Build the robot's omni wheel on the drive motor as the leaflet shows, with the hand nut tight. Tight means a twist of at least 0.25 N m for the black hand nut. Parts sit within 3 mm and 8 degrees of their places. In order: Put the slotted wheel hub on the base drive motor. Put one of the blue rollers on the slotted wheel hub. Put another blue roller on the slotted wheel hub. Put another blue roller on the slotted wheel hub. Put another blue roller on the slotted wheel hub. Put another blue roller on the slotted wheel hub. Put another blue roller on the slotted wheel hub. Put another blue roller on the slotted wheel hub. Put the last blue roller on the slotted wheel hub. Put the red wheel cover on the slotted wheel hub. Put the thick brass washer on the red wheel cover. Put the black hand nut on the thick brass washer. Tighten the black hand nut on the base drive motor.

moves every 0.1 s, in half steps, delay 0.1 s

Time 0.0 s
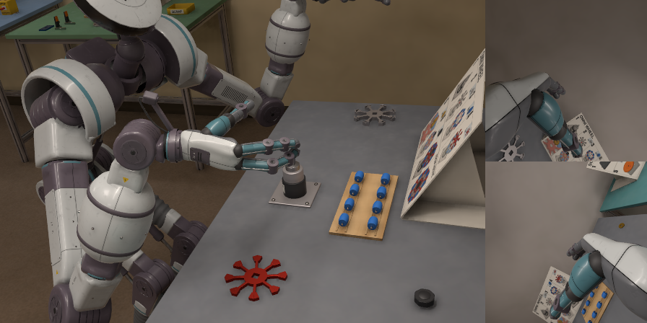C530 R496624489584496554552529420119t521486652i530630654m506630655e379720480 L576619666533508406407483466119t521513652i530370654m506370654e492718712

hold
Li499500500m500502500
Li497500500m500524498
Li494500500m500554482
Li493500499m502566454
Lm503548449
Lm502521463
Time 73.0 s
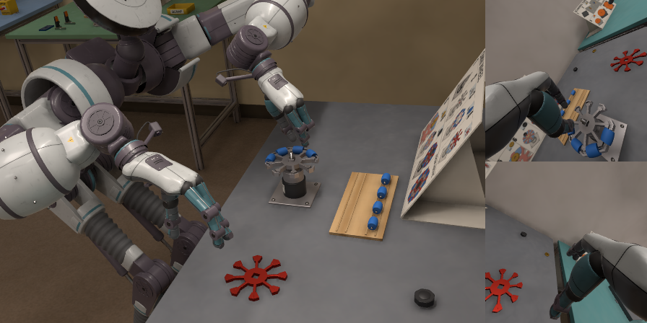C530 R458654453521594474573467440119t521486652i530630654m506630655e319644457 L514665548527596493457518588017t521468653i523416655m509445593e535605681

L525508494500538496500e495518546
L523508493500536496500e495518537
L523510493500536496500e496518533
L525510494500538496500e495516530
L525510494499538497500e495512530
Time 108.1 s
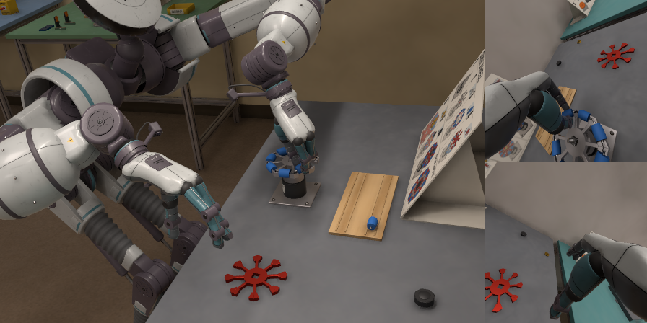C530 R458654453521594474573467440119t521486652i530630654m506630655e319644457 L513677536505599509452495587006t521460653i524424654m509444578e537605662

L513508506488500526500
L511508505490500524500
L505506503492500516500
L503504499
Le499496502
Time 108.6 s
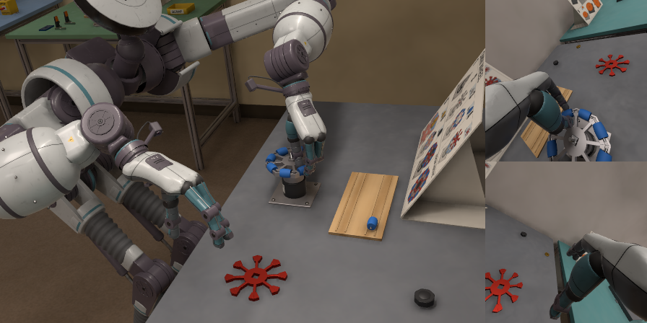C530 R458654453521594474573467440119t521486652i530630654m506630655e319644457 L514678536489599501452493588006t521460653i524424654m509444578e538613671

L500500500
hold
hold
hold
hold
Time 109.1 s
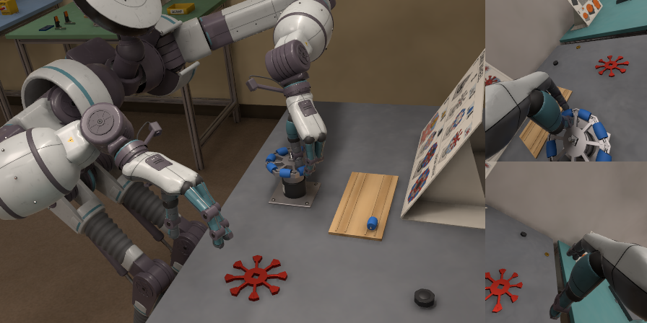C530 R458654453521594474573467440119t521486652i530630654m506630655e319645457 L514678536489599501452493588006t521460653i524424654m509444578e538612671

Lt501493498i501506498
Lt500498500i500502500
Lt500501500i500499500
hold
Lt500501500
Lt500501500i500499500
Lt500502500i499498500
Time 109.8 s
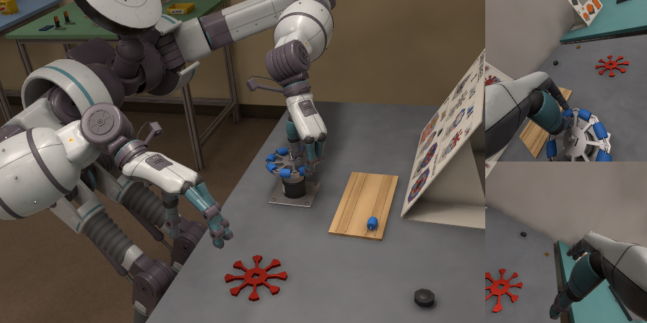C530 R458654453521594474573467440119t521486652i530630654m506630655e319645457 L514678536489599501452493588009t521462653i524422655m509444578e538612671

hold
Li500499500
hold
hold
L500494500
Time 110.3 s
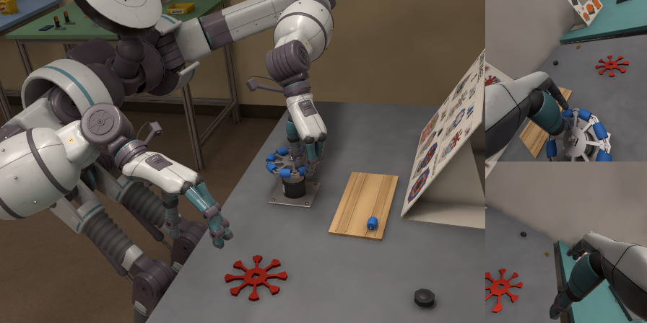C530 R458654453521594474573467440119t521486652i530630654m506630655e319645457 L514678536489599501452493588011t521463653i523421655m509444578e538612671

L500488500
L500480500m500500502
L501472498t500502500i499498500m500500505
L511464490500498500500t500504500i499496500m500502509
L523462479497496498500m500502510
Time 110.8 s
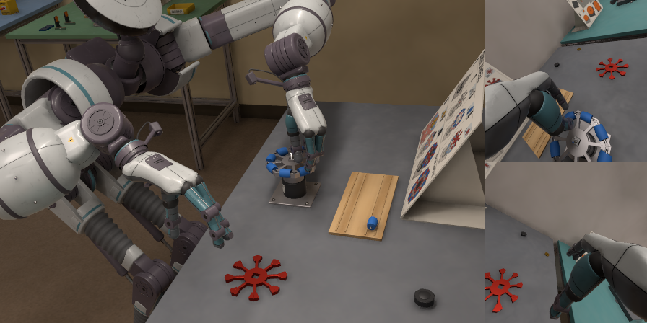C530 R458654453521594474573467440119t521486652i530630654m506630655e319645457 L515672536489599501452494587013t521465653i523419655m509444583e538610671

L534476469490488494500i500497500e498486492
L539494465483480489500i500499500m500500503
L539508465479476484500m500500503
L537518464477474483500
L537522464479470484500
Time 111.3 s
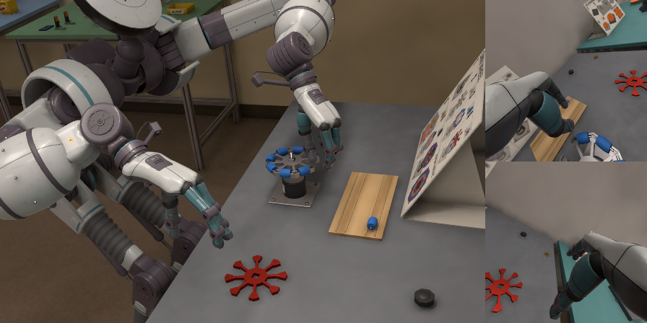C530 R458654453521594474573467440119t521486652i530630654m506630655e319645457 L525671526500599486438511578016t521468653i523416655m509446592e538610667

L537524464482468487500
L539528461486466489500e508524450
L543530458488464493500e506522442
L545534455490462501500e503520436
L548540454493462507500
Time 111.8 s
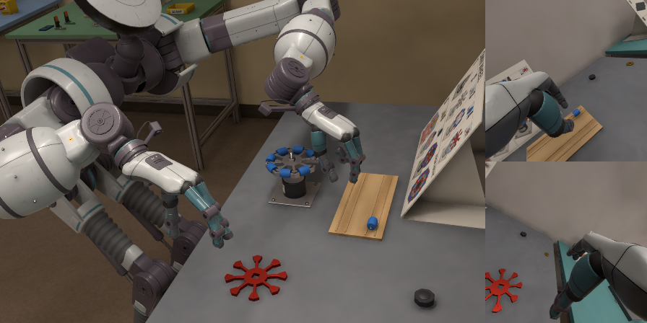C530 R458654453521594474573467440119t521486652i530630654m506630655e319645457 L538679514512596476416522549016t521468653i523416655m509446592e540617654

L550542454495466511500
L547548459497470512500
L534550469496478510500e499530457
L519544481497488505500e498520473
L510526492499494502500e500516488
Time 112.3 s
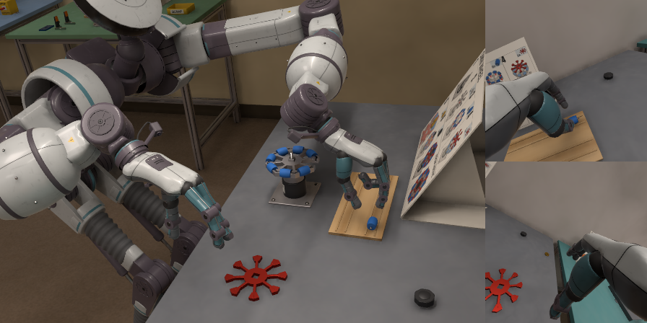C530 R458654453521594474573467440119t521486652i530630654m506630655e319644457 L547689506508597476406515532016t521468653i523416655m509446592e540625641

Le500508496
L500504500
hold
hold
hold
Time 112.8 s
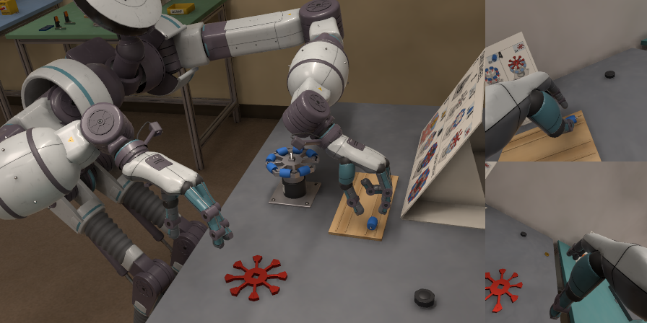C530 R458654453521594474573467440119t521486652i530630654m506630655e319645457 L547691506508597476406515531016t521468653i523416655m509446592e540626640

L503516499
L504530498
L502538497
L501534498e500516496
L500522500e501510498
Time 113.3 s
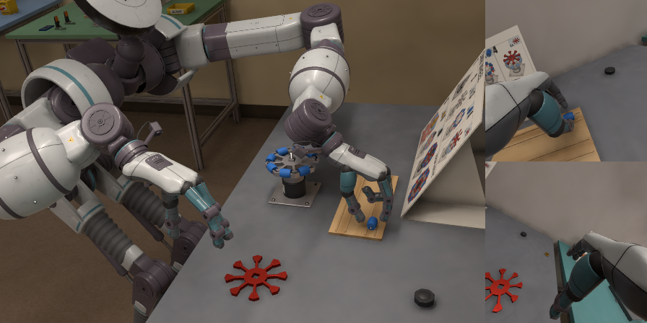C530 R458654453521594474573467440119t521486652i530630654m506630655e319644457 L548698505508597476406515531016t521468653i523416655m509446592e540630639

Re500498500 L500506500498502499500e500502500
hold
Lt500499500i500502500
Lt500496500i500505500
hold
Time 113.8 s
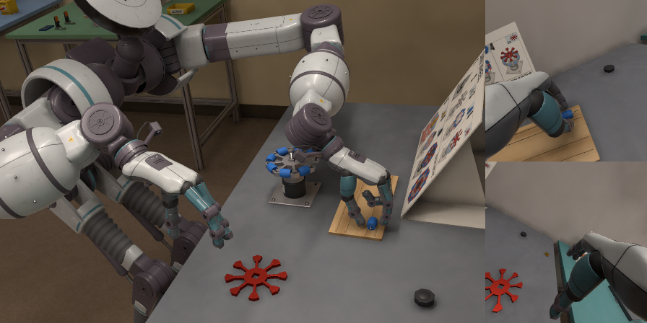C530 R458654453521594474573467440119t521486652i530630654m506630655e319644457 L548698505508597475406516531012t521465653i523419655m509446592e540630640

Lt500496500i500505500
Lt500496500i500505500
Li501505500
Lt500496500i501505500
Lt500499499i500503499
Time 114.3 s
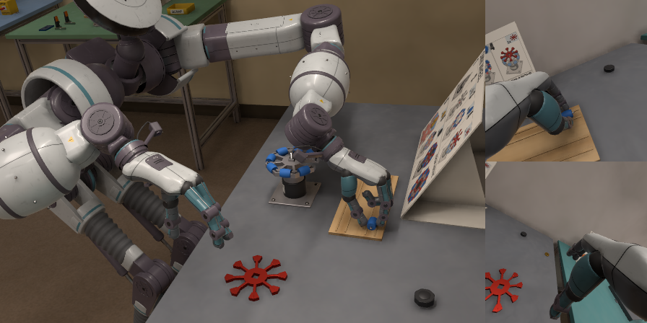C530 R458654453521594474573467440119t521486652i530630654m506630655e319644457 L548698505508597475406516531006t521462653i524424655m509446592e540630640

Lt501495499i501506498m500500498
Lt501492498i501509497m500501496
L500496500t501491498
L498478503t501490498m500500496
L494456510i501509498m500500496
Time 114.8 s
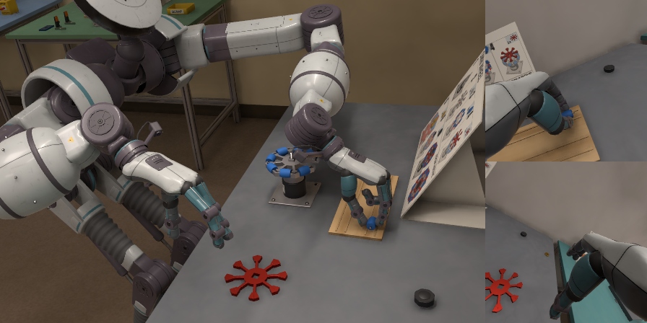C530 R458654453521594474573467440119t521486652i530630654m506630655e319644457 L548697505508597475406516531005t521461653i524425655m509447588e540629640

L479438529499498494500m500500496e499462523
L465432549499498490500m500500496e499454535
L453436563500498488500e499456542
L451444571505496492500m500500496e498456541
Re503504499 L450450572514496500500e494454532
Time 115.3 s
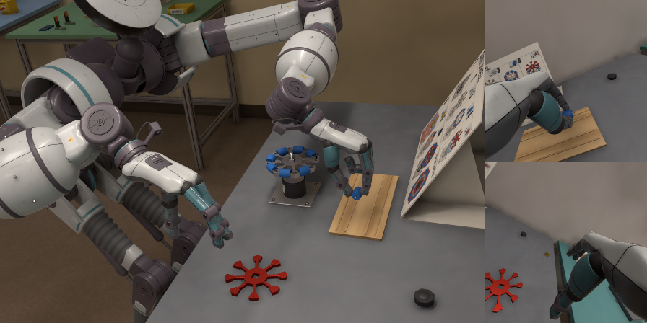C530 R458654453521594474573467440119t521486652i530630654m506630655e319643457 L539681519516596475407523529005t521461653i524425655m509446582e540619649

L452450569522496507500e493450526
L451462566528496515500m500499498e490452515
L457462560530496519500
L458474559531496522500
L462486556528496520500m500499499
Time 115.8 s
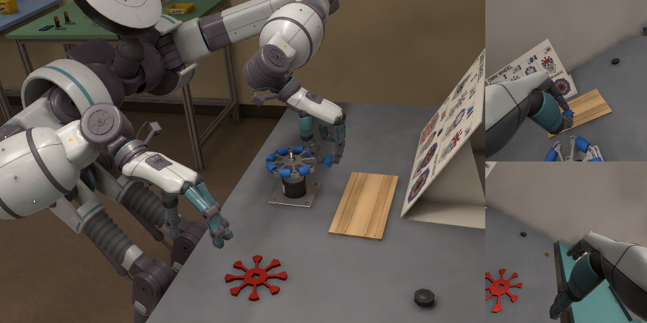C530 R458654453521594474573467440119t521486652i530630654m506630655e319644457 L526670537504600497404505529005t521461653i524425655m509445579e538608655

L471508543519498514500
L480522528512498510500e501500506
L491520514
hold
hold
